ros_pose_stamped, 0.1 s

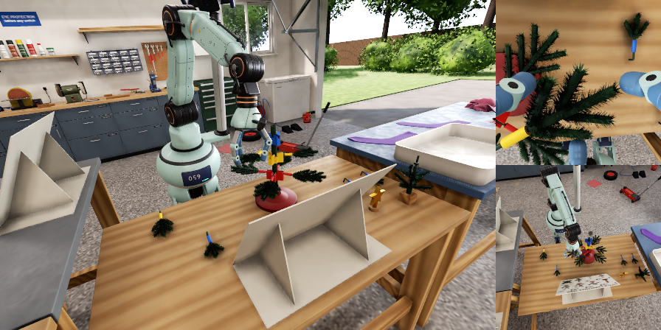R 464 84 263, 6 -12 -99, -52 -85 7, 79, tips 0 -48 146, 42 23 147, -41 23 146. Base. Camera 1039 -180 537, -82 38 -43, 45 89 -8
pose: {position: {x: 0.4636, y: 0.0837, z: 0.2629}, orientation: {x: 0.961, y: -0.267, z: 0.044, w: 0.050}}
gripper: {position: 0.0791}
thumb: {thumb_x: 0.0000, thumb_y: -0.0482, thumb_z: 0.1464}
index: {index_x: 0.0415, index_y: 0.0233, index_z: 0.1465}
middle: {middle_x: -0.0409, middle_y: 0.0230, middle_z: 0.1465}
base: {forward: 0.0000, left: 0.0000, turn_left: 0.000}

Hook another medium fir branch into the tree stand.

pose: {position: {x: 0.4532, y: 0.1062, z: 0.2558}, orientation: {x: 0.961, y: -0.269, z: 0.043, w: 0.046}}
gripper: {position: 0.0642}
thumb: {thumb_x: 0.0000, thumb_y: -0.0408, thumb_z: 0.1455}
index: {index_x: 0.0305, index_y: 0.0193, index_z: 0.1445}
middle: {middle_x: -0.0299, middle_y: 0.0190, middle_z: 0.1445}
base: {forward: -0.0001, left: 0.0002, turn_left: 0.000}
